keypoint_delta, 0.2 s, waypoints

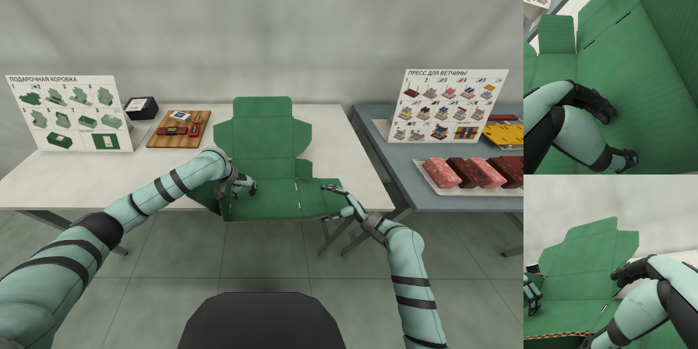R 197 480 275, -89 40 21, 7 -33 94, 81, tips 13 -11 103, 18 89 104, 3 90 105. L -64 529 334, -13 99 -6, -90 -14 -42, 45, tips 13 -11 105, 17 -69 105, 4 -68 105. Base. Head 0 43. Camera 1348, 0 78 63, 100 0 0

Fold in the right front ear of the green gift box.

R478484525501501501501501501t500500501i499500500m500500500 L501514501489495495499502500t500500500i499491500m501497501 B500500500
